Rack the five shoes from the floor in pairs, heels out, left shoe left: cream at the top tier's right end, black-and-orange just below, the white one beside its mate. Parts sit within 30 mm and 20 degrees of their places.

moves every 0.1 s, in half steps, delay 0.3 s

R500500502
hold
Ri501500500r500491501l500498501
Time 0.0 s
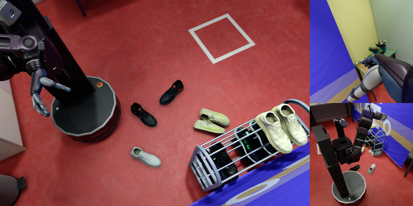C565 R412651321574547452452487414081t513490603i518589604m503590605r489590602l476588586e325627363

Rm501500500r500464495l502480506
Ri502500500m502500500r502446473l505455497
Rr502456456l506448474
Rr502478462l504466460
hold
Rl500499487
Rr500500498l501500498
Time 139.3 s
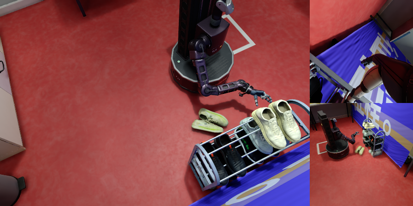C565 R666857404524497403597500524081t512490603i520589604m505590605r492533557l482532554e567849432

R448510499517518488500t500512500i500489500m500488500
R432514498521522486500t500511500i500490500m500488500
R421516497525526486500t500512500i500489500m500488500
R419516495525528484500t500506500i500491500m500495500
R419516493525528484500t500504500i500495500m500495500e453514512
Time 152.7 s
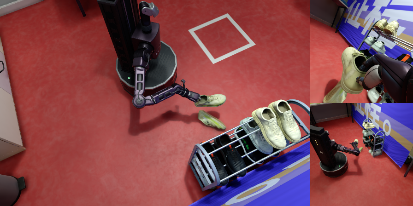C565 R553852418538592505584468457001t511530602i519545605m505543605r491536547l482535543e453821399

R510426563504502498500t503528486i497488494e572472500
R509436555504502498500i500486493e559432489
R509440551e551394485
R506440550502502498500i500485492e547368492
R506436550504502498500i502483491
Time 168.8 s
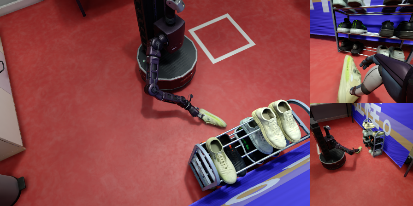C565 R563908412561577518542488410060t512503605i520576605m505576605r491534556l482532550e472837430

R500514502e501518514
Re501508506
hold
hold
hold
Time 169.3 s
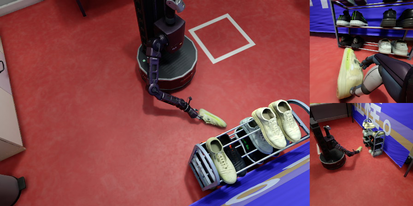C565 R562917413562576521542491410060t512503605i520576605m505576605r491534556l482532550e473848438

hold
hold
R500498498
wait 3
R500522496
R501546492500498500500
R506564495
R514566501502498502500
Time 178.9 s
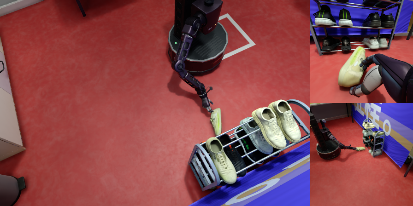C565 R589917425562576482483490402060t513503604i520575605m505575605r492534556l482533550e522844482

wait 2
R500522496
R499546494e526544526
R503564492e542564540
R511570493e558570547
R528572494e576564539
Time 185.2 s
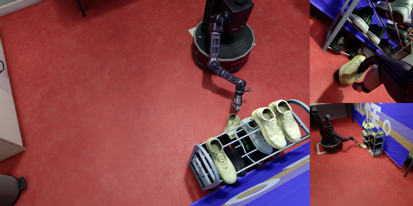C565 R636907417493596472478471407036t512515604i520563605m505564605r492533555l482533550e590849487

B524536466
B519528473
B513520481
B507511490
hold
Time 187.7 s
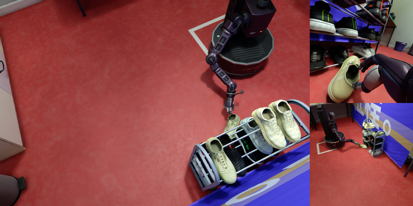C565 R625908412528581448441472424036t512515604i520563605m505564605r492533555l482533550e588853501

hold
R508514495
R517528488500500502500e531510485
R526540482
R528542479498500502500t500505500i500494500m500495500
R527540488
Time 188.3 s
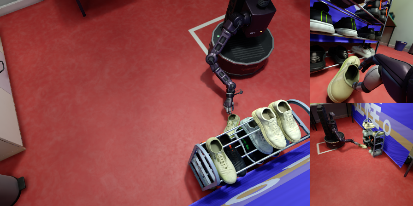C565 R625909412528581448441472424036t512515604i520563605m505564605r492533555l482533550e589853501

R526534496t500505500i500494500m500495500
R524526500500500502500t500499500i500494500m500495500
R522524502i500494500m500495500
R514514503t500498500i500494500m500495500
Ri500494500m500495500
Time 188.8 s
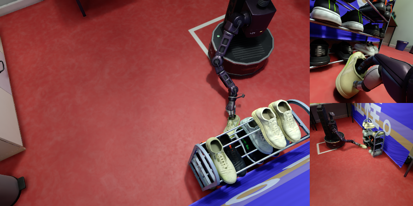C565 R631918409528581448441471424027t512519604i520558606m505559605r492533555l482533550e600857498

Ri500494500m500495500
Ri500494500m500495500
Ri500493500m500494500
Ri500498499m500494500
Ri499499499m500494500
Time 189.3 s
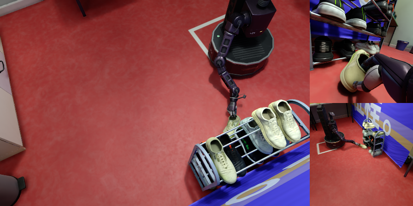C565 R634921409527581448442471424020t512518604i520549606m505552606r492533555l482533550e604859498

Rt500503500i499496499m500499500
Rt502517496i497489497m500495496r500500499l500500499
Rt503530490i496482493m499489492r500500497l500500498
Rt503529489i495482492l501500498
Rl501500498
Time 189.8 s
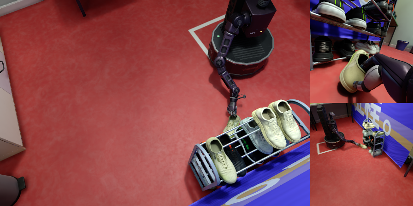C565 R634921409527581448442471424015t512518604i520546606m505544606r492533555l482533550e604859498

Rt503530487r500500498l501501498
Rt501533485i496486493m499494497r500500498
Rt500534483i495486492l500500498
Rt501537482i494483491m499490496r500500498l500500498
Rt500536482i493482490m500490495r500500498
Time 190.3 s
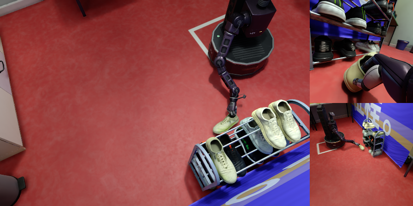C565 R634922409527581448442471424004t515523604i520540605m505538601r492533552l483533547e604859498

R500496500
R500494500i493483491r500501498l500501498
Rt500537481i493485492m499492495
hold
hold
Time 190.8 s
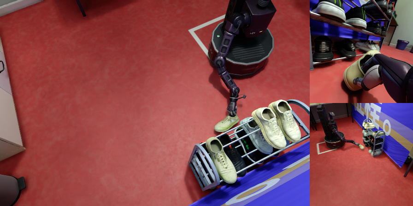C565 R634922409527581448442471424002t515523604i520539604m505537602r492533550l482534545e604859498

R493486507503498506500t500538481i494487493m499493496r500501499l500501499
R485474517509496509500
R478460528515492515500
R475450534520490518500e428460500
R467440539522488522500e421448497
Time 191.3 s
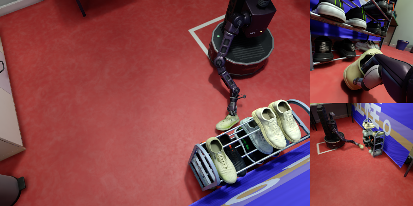C565 R633921409527581449442471424001t515523604i520538604m505537602r492534548l482535543e603858498

R464432541522486526500t499537480i494486492r499501499e421442497
R458428544523484528500e424438501
R454422544523482528500e426432503
R450414543520480526500t502536481i494487493m499490493e428426506
R449410537518478524500t504535482m498486491e432422508
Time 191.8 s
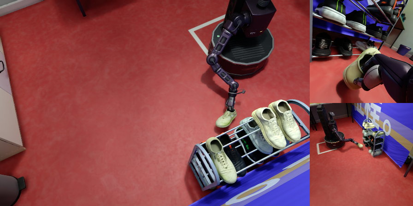C565 R627910418518592464452476416001t513524604i520538604m505538603r492535547l482535542e586849498

R451410531514478523500t507533484i495489495m498483489
R454416524512480519500t512532485i496492496m498482488
R465434517507486513500t513535483i495491495m497479488
R475452512505490508500
R487472507502494504500t514536482m497480487
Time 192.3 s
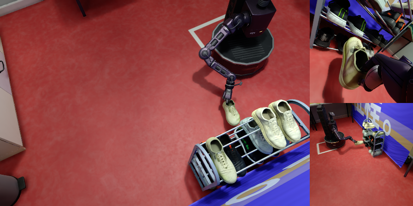C565 R615891428502598481471483406000t503527602i519536603m506542605r491536547l482535542e570832500

R492484503
R500492500t514536481i495491495m497479485
hold
R500496500t515536481
hold
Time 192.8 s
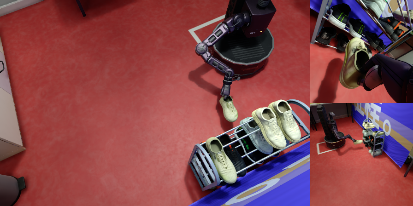C565 R609881431497599486480486403000t504527603i520535603m506541606r491536547l482535542e565824502

hold
Rt515537481i495489494m497478484
hold
R502500500t516537480m497478483
hold
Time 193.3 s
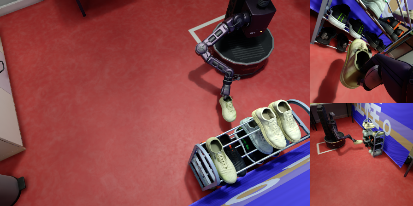C565 R609881431497599486480486403000t506527603i519537604m506541606r491536547l482535542e564824502

hold
hold
R495478510496496500500t516537479i495488493m497477482
R488456521496494502500
R479430534496492502500
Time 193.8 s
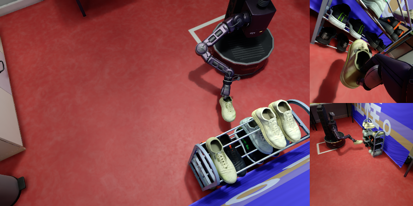C565 R609881431497599486480486403000t507527603i519537604m505541606r491536547l482535542e565824502

R475416540498490500500
R472408545498488500500t515537479i494486492
R472404547498486500500
R472404547498486500500
R472404547498488502500
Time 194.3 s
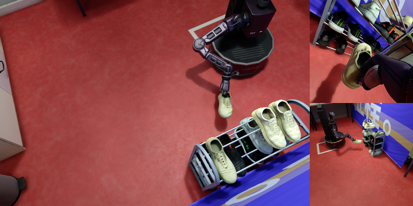C565 R606871436497599485484485402000t510527604i520539604m505541606r491536547l482535542e559817508

R472404547498488502500
R472402547498488500500
R472404547498486500500
R472404547496486500500e496436589
R472404547496486502500
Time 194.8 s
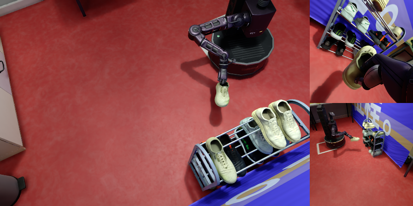C565 R599849447498599484495484401001t513526604i521540605m505540606r491536547l482535542e551799522

R472404545498488500500
R472404545498488500500
R472402545498488500500e515462583
R472402547496488500500
R472402547498486500500
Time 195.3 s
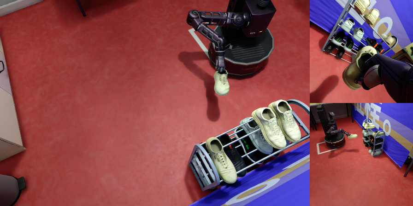C565 R592827458499598483505483402001t513526604i521540605m505540605r491536547l482535542e550784542

R472404545498486500500
R472406545498486502500
R472406545498488502500
R476414542498488500500
R481430532498490500500
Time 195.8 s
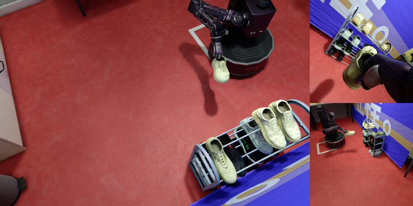C565 R586805469500598482516482403001t513526604i521540605m505540605r491536547l482535542e554777559

R486450521
R493470511
R497484506
R500494502498498500500m497478482
hold
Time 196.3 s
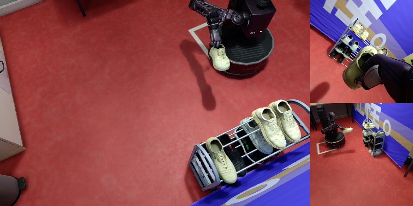C565 R580787478501598481524481405001t513526604i521540605m505539605r491536547l482535542e556777565

hold
hold
hold
hold
R502498498
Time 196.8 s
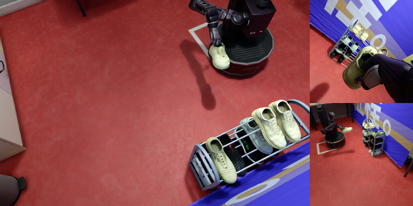C565 R580785478501598481525481405001t513526604i521540605m505539605r491536547l482535542e556777565

hold
hold
R502498500
hold
Rt510537479i493485492m497478481
B503498500
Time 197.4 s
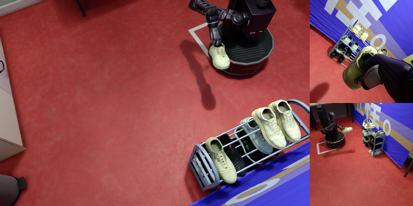C565 R580785478501598481525481405001t513526604i521540605m505539605r491536547l482535542e556777565

B510494500
B521488500
B533482500
B543477501
B551473501
B556470501
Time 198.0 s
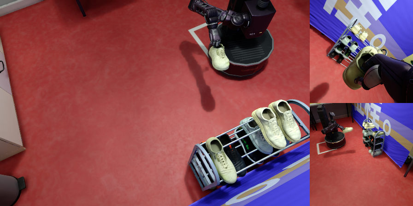C565 R578785474501598481525481405001t513526604i521540605m505539605r491536547l482535542e554777560

B559468500
B559468500
B557469500
B553471501
B545475501
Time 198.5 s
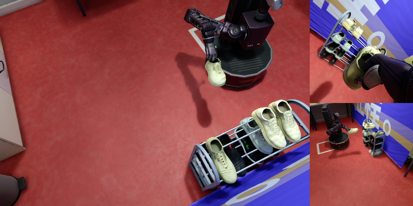C565 R569786446501598481525481405001t513526604i521540605m505539605r491536547l482535542e545777532

B535481500
B525487500
B514493500
hold
B501500500
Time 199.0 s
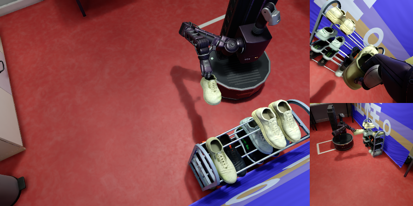C565 R559786418501598481525481405001t513526604i521540605m505539605r491536547l482535542e535777505

Rt509537479i493486493 B501500500
hold
hold
hold
R508498481502492500500
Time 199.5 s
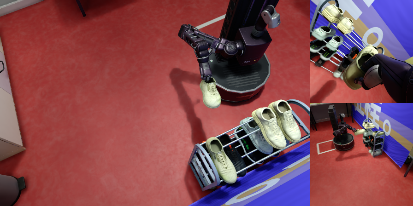C565 R558785414501598481525481405001t513526604i521540605m505539605r491536547l482535542e534777501

R515498461506486497500
R521498440508478497500e487482421
R524498430510474497500e495466418
R531496419508474497500e502460409
R534498413508478497500i492485492e503470401
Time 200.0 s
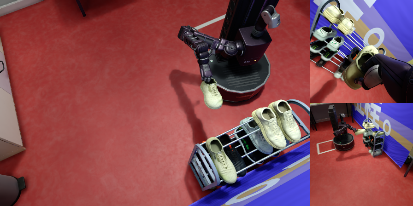C565 R559785411502599483529483406001t513526604i522540605m505539605r491536547l482535542e533777496

R536500412504486498500e510474405
R538500412
R540500414498498500500
R540498414498498500500
R538500412
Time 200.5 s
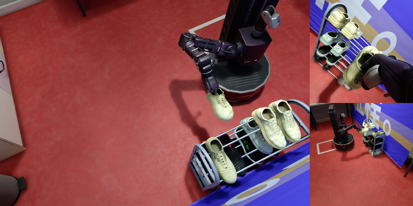C565 R566785393506599492546490412001t513526604i521540605m505539605r491536547l482535542e533769475

R538500412498500500500
R535500415498500500500
R531498419498500502500
R527498421
R525498421500500502500
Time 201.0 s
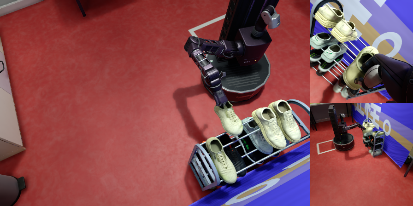C565 R575786373506600494547492412001t513526604i521540605m505539605r491536547l482535542e541758457

R521498424
R521498426500500502500
R518498436e538514436
R514498453e526518450
R507498471
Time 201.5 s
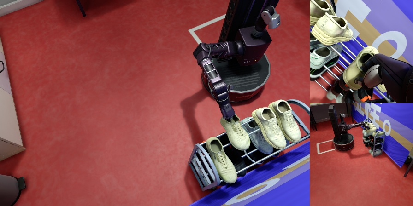C565 R581787354505600496548494412001t513526604i521540605m505539605r491536547l482535542e553754439

R505496486498500500500
hold
hold
hold
hold
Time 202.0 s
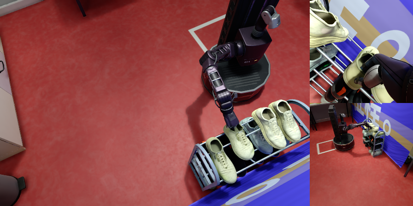C565 R584787343504600496548495412001t513526604i521540605m505539605r491536547l482535542e560757429

hold
R500496502
R500494504
hold
hold
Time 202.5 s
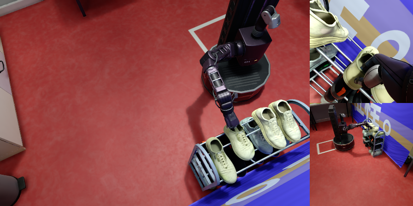C565 R584787343504600496548495412001t513526604i521540605m505539605r491536547l482535542e560757429

hold
R495498488500498500500
R490500475500496504500e517522464
R487504465503494506500
R487504465503494506500
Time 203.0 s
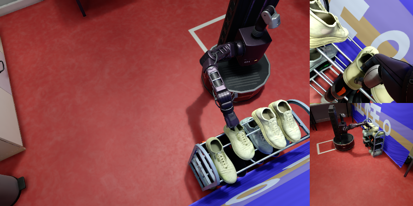C565 R584787344504600496548495412001t513526604i521540605m505539605r491536547l482535542e560756429

R489504471505496506500
R494506478504496504500
R497508486504498504500
R499506490504500504500
R499502494
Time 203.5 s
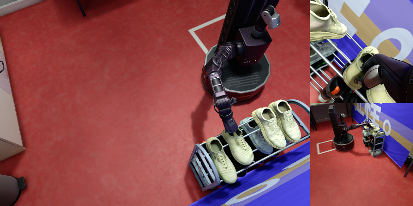C565 R581788337501600500551500414001t513526604i521540605m505539605r491536547l482535542e568761419

hold
hold
hold
hold
R502500500
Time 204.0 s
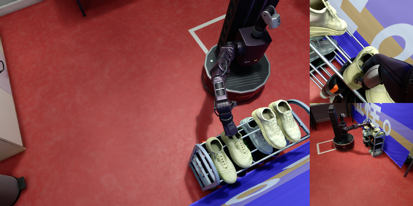C565 R580790334498600504552504415001t513526604i521540605m505539605r491536547l482535542e574764414

R502502502
R502504502t508538479m496478481
R500504502
R502504502
R502504502
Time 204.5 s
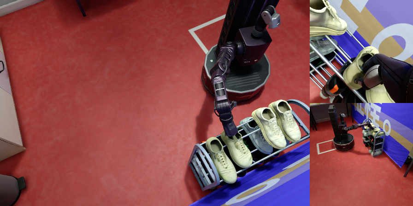C565 R581791334498600504552504415001t513526604i521540605m505539605r491536547l482535542e574764414

R500496502
hold
hold
hold
hold
